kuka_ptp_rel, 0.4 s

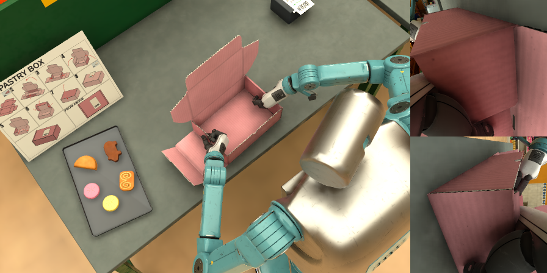R joints 51 49 -66 108 55 -35 -52, 518 -131 31, 63 3 -78, -6 100 -1, 4, tips 14 36 124, 20 55 123, 4 55 124. L joints 18 33 -36 116 21 -35 -59, 519 120 48, 87 7 -50, -7 100 0, 0, tips 16 -38 124, 17 -49 125, 6 -45 63. Torso joints 268. Base. Camera -55 454 1527, 35 -20 -91, -61 -79 -6

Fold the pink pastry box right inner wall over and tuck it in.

R: PTP_REL {A1 -0.42, A2 -0.42, A3 -0.34, A4 -1.03, A5 -0.02, A6 0.83, A7 -0.67}
R: GRIP(0.0)
R: SET_thumb({thumb_x -2.1, thumb_y -11.1, thumb_z 6.0})
R: SET_index({index_x 0.4, index_y 6.8, index_z 3.5})
R: SET_middle({middle_x -0.1, middle_y 3.0, middle_z 1.0})
L: PTP_REL {A1 0.07, A2 -0.04, A3 -0.03, A4 -0.07, A5 0.03, A6 -0.02, A7 -0.02}
